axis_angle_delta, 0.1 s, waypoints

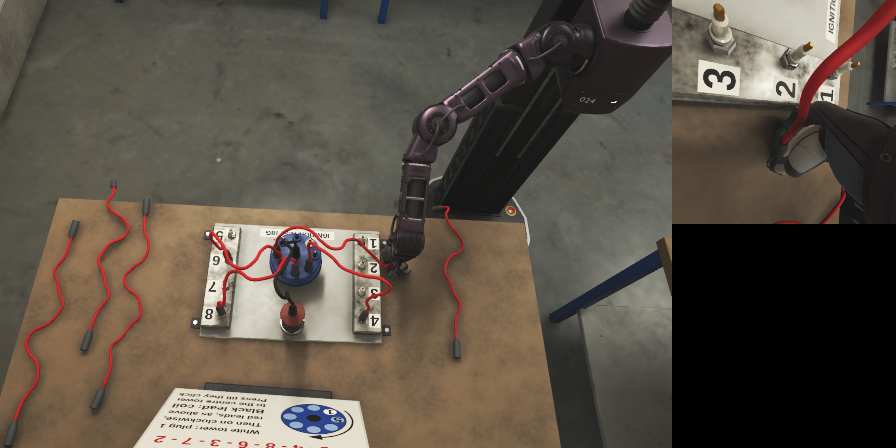R 449 -425 847, 23 51 -83, -59 -60 -54, 30, tips 13 18 104, 20 61 106, 5 60 105, -8 33 56, -18 33 50. Base. Camera 928 -689 2069, -44 7 -90, -2 100 8

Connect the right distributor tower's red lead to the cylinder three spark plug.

position: -0.1 0.3 0.0; rotation: 1.00 0.01 0.00 1.2; gripper: 3.0; thumb: 0.0 0.0 0.0; index: 0.0 0.0 0.0; middle: 0.0 0.0 0.0; ring: 0.0 0.0 0.0; little: 0.0 0.0 0.0
base: 0.0 0.0 0.0
